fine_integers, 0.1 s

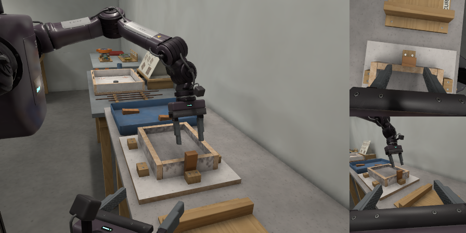R 339 -377 180, 70 71 -7, 71 -69 11, 110. L 547 -71 128, 1 -35 -94, -100 -3 0, 66. Base. Camera 259 -733 490, 31 88 -37, 95 -33 2
33939,-37651,17969,-18141,-8764,-17705,11000,54749,-7141,12847,20617,-19923,3762,6597,0,0,0

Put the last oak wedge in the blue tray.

33930,-37607,17996,-18143,-8791,-17712,11000,54708,-7947,12907,20349,-20109,3733,6597,5,-2,0
